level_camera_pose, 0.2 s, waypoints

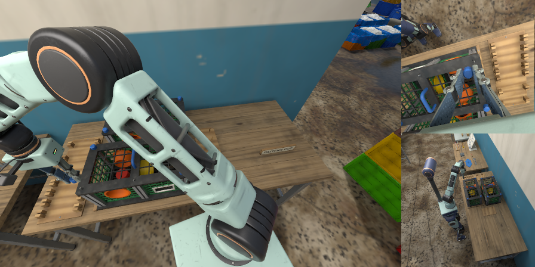R -453 523 235, 1 100 0, -98 1 -17, 23. Base. Head -20 50. Camera 819, 0 77 64, 100 0 0
R387631309501600500402501483023 B500500500 E500500

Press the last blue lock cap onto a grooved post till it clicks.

R383640308500600500402500483009
